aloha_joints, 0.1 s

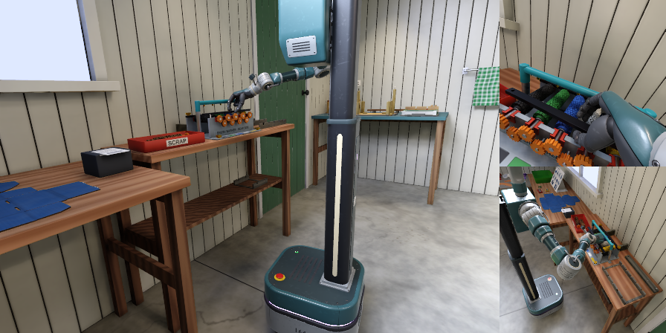R joints 21 71 -47 121 -165 33 -95, 509 -198 947, 29 39 -87, 96 -10 28, 24, tips 15 27 124, 24 66 125, 7 67 126, -10 41 63, -22 40 57. Torso joints 763. Base. Camera -290 1073 1015, 47 -84 -25, -88 -48 -4
[0.366, 1.241, -0.822, 2.115, -2.873, 0.578, -1.661, 0.25, 0.015, 0.027, 0.124, 0.024, 0.066, 0.125, 0.007, 0.067, 0.126, -0.010, 0.041, 0.063, -0.022, 0.040, 0.057, 0.763, 0.000, 0.000, 0.000]

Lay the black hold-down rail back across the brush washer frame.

[0.429, 1.195, -0.848, 2.149, -2.851, 0.748, -1.718, 0.25, 0.015, 0.027, 0.124, 0.024, 0.067, 0.125, 0.007, 0.067, 0.126, -0.010, 0.040, 0.065, -0.022, 0.040, 0.058, 0.763, 0.000, 0.000, 0.000]
